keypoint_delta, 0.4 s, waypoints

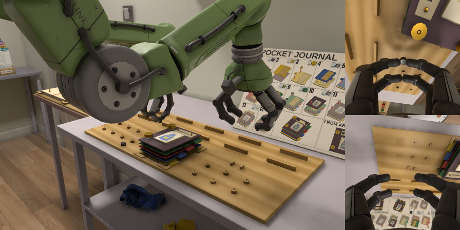R 164 232 598, 12 98 16, -79 0 62, 46, tips 19 -31 130, 18 31 130, -18 31 131, -18 -30 131. L -60 313 868, -15 98 10, -52 1 -85, 9, tips 18 14 131, 18 -11 131, -18 -8 129, -18 8 129. Base. Camera 1183, -1 33 94, 100 2 0

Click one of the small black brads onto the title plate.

R500500500497500503505500497t500499500i500500500m500500500r500500500 L561473431511499525514500497t500497499i500504498m500500500r500500500 B500500500
